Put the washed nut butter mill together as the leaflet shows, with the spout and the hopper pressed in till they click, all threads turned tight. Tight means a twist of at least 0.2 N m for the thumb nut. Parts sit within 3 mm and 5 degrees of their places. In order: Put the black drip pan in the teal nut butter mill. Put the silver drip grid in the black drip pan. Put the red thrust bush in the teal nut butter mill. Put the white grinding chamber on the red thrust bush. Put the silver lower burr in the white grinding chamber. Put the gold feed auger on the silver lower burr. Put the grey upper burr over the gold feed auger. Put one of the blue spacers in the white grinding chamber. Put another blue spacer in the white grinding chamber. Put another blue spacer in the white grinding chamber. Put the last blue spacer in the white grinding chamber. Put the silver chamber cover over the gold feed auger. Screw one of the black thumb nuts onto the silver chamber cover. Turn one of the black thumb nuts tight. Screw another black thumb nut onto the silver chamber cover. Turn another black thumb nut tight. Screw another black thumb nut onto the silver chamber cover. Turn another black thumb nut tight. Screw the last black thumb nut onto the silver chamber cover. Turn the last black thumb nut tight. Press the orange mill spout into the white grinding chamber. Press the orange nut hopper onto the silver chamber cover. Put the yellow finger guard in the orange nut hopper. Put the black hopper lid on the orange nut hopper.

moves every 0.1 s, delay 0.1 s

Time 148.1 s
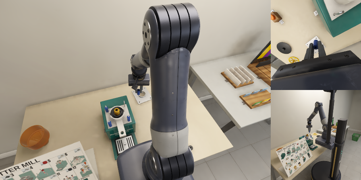C553 R504659363499600501400499496016e520537311 E483553

R468471473501500501500
R467475473
R467481474
R478497483
R490512491499499500500
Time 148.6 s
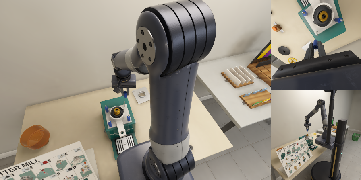C553 R487646349499600502400499496016e517530294 E483553

R497512497
hold
hold
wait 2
R501500501
hold
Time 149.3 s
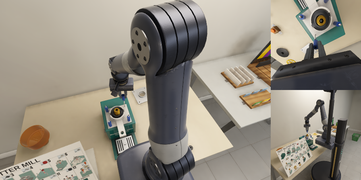C553 R485650347499600501400499495016e515531295 E483553

hold
hold
R502504498
R502508496
R502509497
R501508499
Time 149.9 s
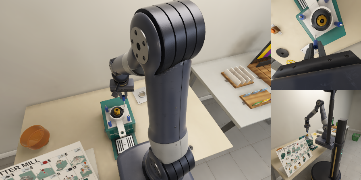C553 R485652347499600501400499495016e514532296 E483553

R501508500
R501508500
R501508500
R500507499
R500504499
